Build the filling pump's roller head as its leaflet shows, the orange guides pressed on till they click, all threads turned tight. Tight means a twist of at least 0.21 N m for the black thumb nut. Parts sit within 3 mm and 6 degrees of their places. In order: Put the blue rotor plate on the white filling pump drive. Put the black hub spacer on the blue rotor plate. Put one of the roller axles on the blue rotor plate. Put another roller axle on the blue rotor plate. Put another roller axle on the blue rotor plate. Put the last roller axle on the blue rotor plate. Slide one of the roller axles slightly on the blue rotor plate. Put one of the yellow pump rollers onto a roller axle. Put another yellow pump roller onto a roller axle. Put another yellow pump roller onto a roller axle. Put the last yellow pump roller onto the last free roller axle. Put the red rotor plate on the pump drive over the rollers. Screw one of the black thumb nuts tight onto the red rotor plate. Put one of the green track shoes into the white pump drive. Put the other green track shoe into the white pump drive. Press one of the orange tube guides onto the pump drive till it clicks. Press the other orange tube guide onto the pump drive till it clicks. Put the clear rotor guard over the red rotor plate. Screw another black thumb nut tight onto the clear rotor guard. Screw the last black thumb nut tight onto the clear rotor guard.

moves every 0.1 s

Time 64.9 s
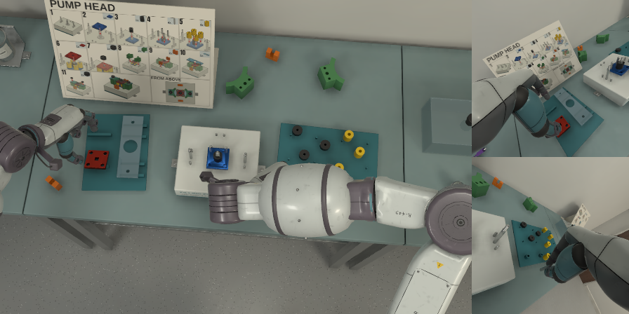C571 R530827336527596490575486565000t521545653i525567656m509555579e600739303 L414816364521598493468500405043t521485653i521399654m508445593e336781247

R442489525500500500500e445497519
R445489531501499500500e448500516
R451491533e453502513
R457494531e458505511
R464499527e465507509
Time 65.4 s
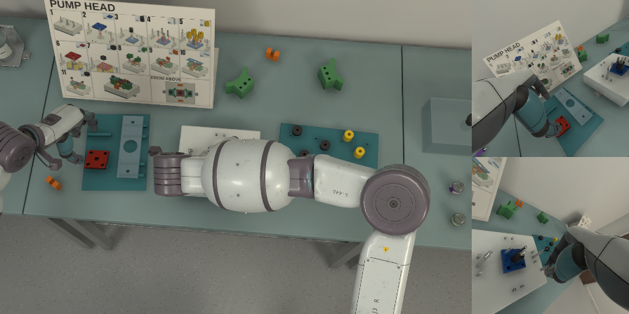C571 R503822350528595490574485565000t521546653i525567656m509555579e573739311 L414816364521598493468500405043t521485653i521399654m508445593e336781247

R472504522e472508508 L500500500
R481509516e481508506
R491510509
R498509503
R500504501t504511497i502488496
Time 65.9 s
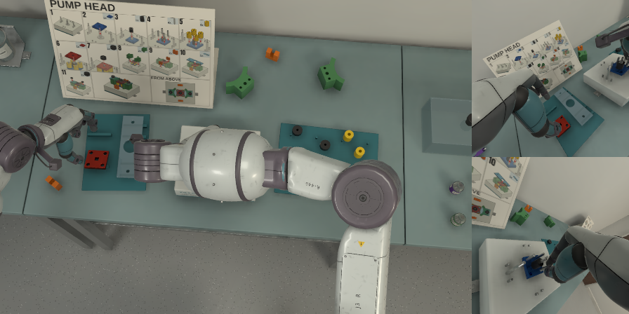C571 R494826357528596490574485565000t521546653i525567656m509555579e564743314 L414816364521598493468500405043t521485653i521399654m508445593e336781247

Rt503507498i501492497
hold
Rt502508498
Ri501491498
hold
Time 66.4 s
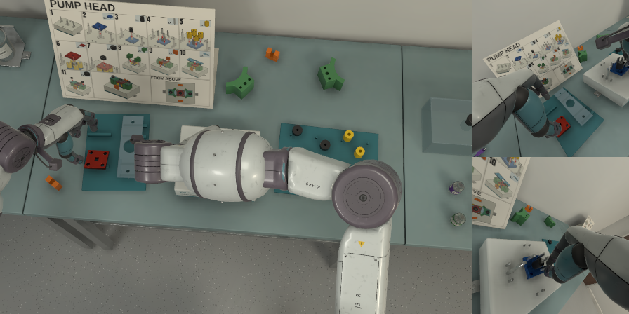C571 R494826357528596491574485565000t522545653i524568656m509555579e564743314 L414816364521598493468501405043t521485653i521399654m508445593e336781247

hold
hold
R504503499
R507506498500499501500
R507506498
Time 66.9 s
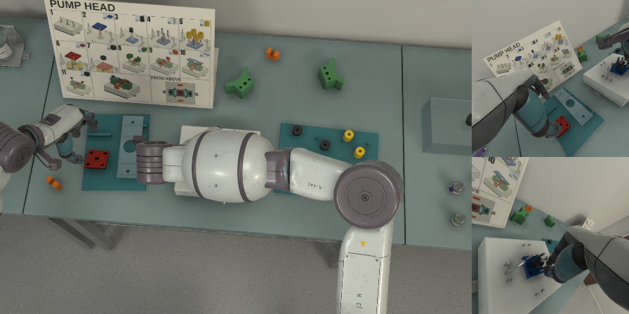C571 R496827357527596491574485566000t522545653i524568656m509555579e566743314 L414816364521598493468501405043t521485653i521399654m508445593e336781247

R505504499
R504503500
R504504500
R502504500
R501505500t502510498i502490497
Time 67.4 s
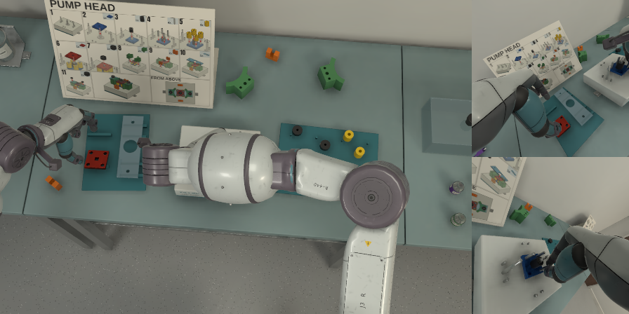C571 R498828356527596491574486566000t522545653i524568656m509555579e568744314 L414816364521598493468501405043t521485653i521399654m508445593e336781247

Rt502511497i502488496
Rt502512496i502487495
Rt503513495i502486495
Rt503514495i502484495
Rt504515495i503484494
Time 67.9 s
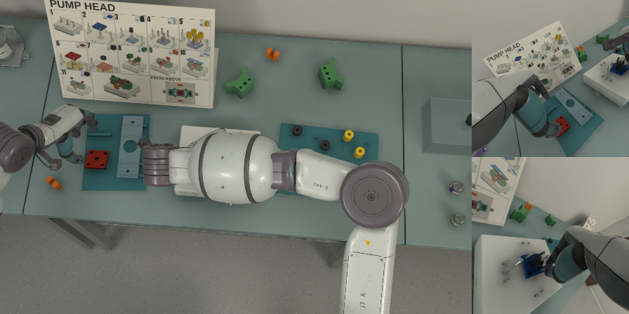C571 R498829356527596491574486566000t522546653i525568656m509555579e568744314 L414816364521598493468501405043t521485653i521399654m508445593e336781247

Rt503514496i503483494
Rt501504499i501498498m500499505
R499500500t499496501i499505501m500500507
R498500500t499492501i499509501m500500507
R498500500500501500500t499489501i498510500m500500508
